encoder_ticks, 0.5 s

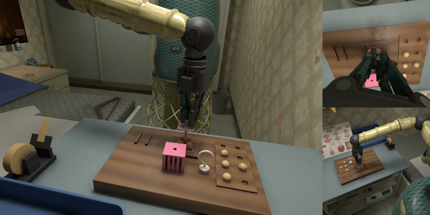R joints 102 11 74 96 -79 -76 -81, 680 169 146, 0 0 -100, 30 95 0, 12. Torso joints 621. Camera 1222 244 417, -87 -27 -41, -30 95 2
3210,2176,2894,3142,1146,1186,1130,12,621

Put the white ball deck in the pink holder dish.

3200,2177,2894,3141,1136,1187,1132,9,621
